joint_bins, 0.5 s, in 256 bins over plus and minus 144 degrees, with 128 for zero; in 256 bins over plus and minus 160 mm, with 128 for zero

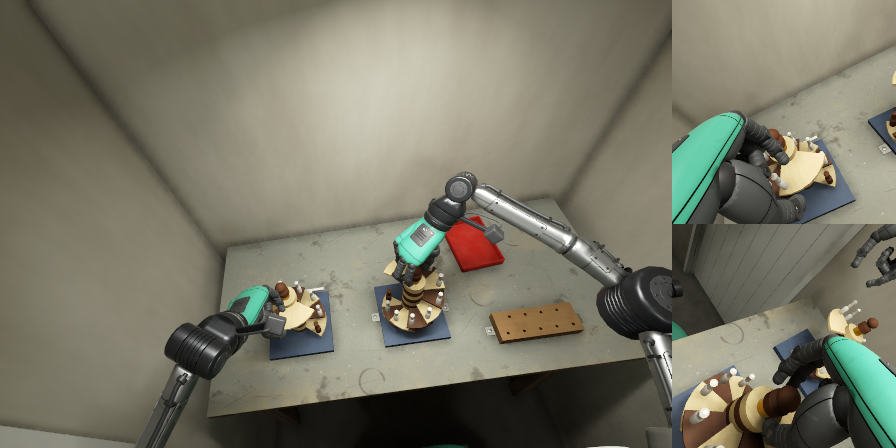R joints 102 21 -82 67 125 -87 -68, 508 -3 1074, 0 0 -100, -45 89 0, 36, tips 15 21 124, 24 72 126, 6 72 125, -10 40 66, -22 39 59. L joints 121 92 -88 126 94 -74 41, 422 291 1136, 0 -26 -97, -100 0 0, 20, tips 15 -22 124, 15 -71 125, 6 -43 74, -10 -41 66, -21 -39 59. Torso joints 258. Base. Camera 158 139 1741, 62 2 -79, -11 -99 -12

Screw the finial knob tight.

129 119 127 114 129 115 109 95 128 128 128 128 128 128 128 128 128 128 128 128 128 128 128 128 128 128 128 128 128 128 52 128 128 128 128 128 128 128 128 128 128 128 128 128 128 128 128 128 128 128
